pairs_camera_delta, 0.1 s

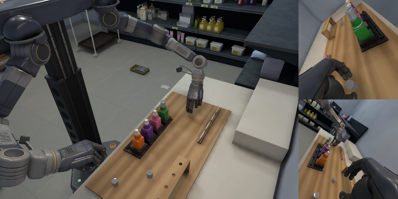R -174 196 684, 32 59 74, 73 -65 20, 36, tips 15 22 124, 24 72 125, 6 72 125, -10 40 66, -22 40 59. L 220 42 1153, 5 78 63, 31 -61 73, 37, tips 15 -21 124, 24 -73 125, 7 -73 125, -10 -40 66, -22 -39 59. Base. Camera 803, -5 -78 -63

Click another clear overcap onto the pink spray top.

R: position x=+0 y=+0 z=+0 grip=-1 thumb thumb_x=+0 thumb_y=+0 thumb_z=+0 middle middle_x=+0 middle_y=+0 middle_z=+0 ring ring_x=+0 ring_y=+0 ring_z=+0 little little_x=+0 little_y=+0 little_z=-1 | L: position x=+1 y=+6 z=+5 rotation rx=-0.1 ry=+0.1 rz=-0.1 grip=-16 thumb thumb_x=+0 thumb_y=-10 thumb_z=+0 index index_x=+0 index_y=+7 index_z=+0 middle middle_x=+0 middle_y=+5 middle_z=+0 ring ring_x=+0 ring_y=+0 ring_z=+0 little little_x=+0 little_y=+0 little_z=+0 | base forward=+0 left=+0 turn_left=+0.0
